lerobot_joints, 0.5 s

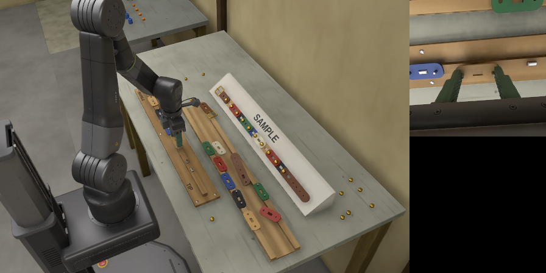R joints -41 28 118 0 34 41, 344 162 59, 0 0 -100, 0 -100 0, 52. Torso joints 477. Base. Camera 83 -791 1020, 26 67 -70, 91 -41 -5
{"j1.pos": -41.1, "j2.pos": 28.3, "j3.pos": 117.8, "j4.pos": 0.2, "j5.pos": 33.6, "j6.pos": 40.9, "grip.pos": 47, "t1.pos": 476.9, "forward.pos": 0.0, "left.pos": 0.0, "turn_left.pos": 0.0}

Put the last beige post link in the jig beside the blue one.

{"j1.pos": -41.3, "j2.pos": 28.8, "j3.pos": 117.5, "j4.pos": 0.1, "j5.pos": 33.4, "j6.pos": 41.2, "grip.pos": 38, "t1.pos": 476.9, "forward.pos": 0.0, "left.pos": 0.1, "turn_left.pos": 0.0}
